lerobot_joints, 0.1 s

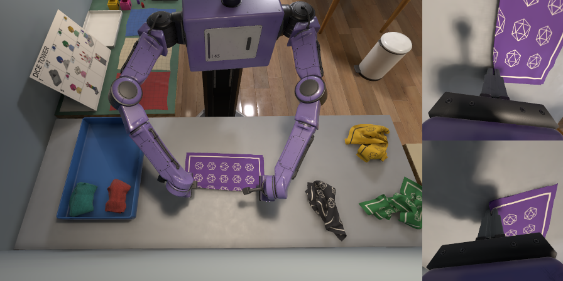R joints 91 29 55 69 -45 -76 -30, 554 -213 806, -16 6 -98, -98 13 17, 2. L joints 83 4 58 39 96 86 -94, 593 87 805, -18 -6 -98, -97 14 17, 2. Torso joints 777. Base. Camera 784 -126 1757, -42 2 -91, 9 100 -1
{"right_j1.pos": 90.9, "right_j2.pos": 29.4, "right_j3.pos": 55.1, "right_j4.pos": 68.8, "right_j5.pos": -44.7, "right_j6.pos": -76.2, "right_j7.pos": -30.3, "right_grip.pos": 2, "left_j1.pos": 83.1, "left_j2.pos": 3.5, "left_j3.pos": 57.9, "left_j4.pos": 38.7, "left_j5.pos": 96.4, "left_j6.pos": 85.7, "left_j7.pos": -94.1, "left_grip.pos": 2, "t1.pos": 777.2, "forward.pos": 0.0, "left.pos": 0.0, "turn_left.pos": 0.0}

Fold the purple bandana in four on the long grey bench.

{"right_j1.pos": 90.9, "right_j2.pos": 29.4, "right_j3.pos": 55.1, "right_j4.pos": 68.8, "right_j5.pos": -44.7, "right_j6.pos": -76.2, "right_j7.pos": -30.3, "right_grip.pos": 18, "left_j1.pos": 83.2, "left_j2.pos": 3.6, "left_j3.pos": 57.9, "left_j4.pos": 38.5, "left_j5.pos": 96.4, "left_j6.pos": 85.8, "left_j7.pos": -94.3, "left_grip.pos": 13, "t1.pos": 777.2, "forward.pos": 0.0, "left.pos": 0.0, "turn_left.pos": 0.0}
